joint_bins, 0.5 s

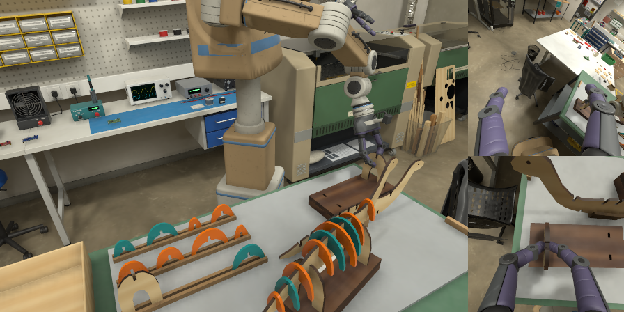R joints 81 -1 -126 67 -66 -20 -65, 474 -207 115, 33 -33 -89, -67 -74 2, 0, tips 0 -8 145, 0 8 146. L joints 39 78 -19 142 -60 -21 -123, 425 294 437, 78 -35 -52, -12 -90 43, 126, tips 0 75 146, 0 -74 147. Torso joints 737. Base. Camera 381 -1117 619, -33 81 -49, 94 35 -6

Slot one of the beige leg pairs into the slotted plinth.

128 128 128 128 128 128 128 37 128 116 131 128 143 132 128 128 128 128 128 128 128 255 128 128 128 128 128 128 128 128 128 128
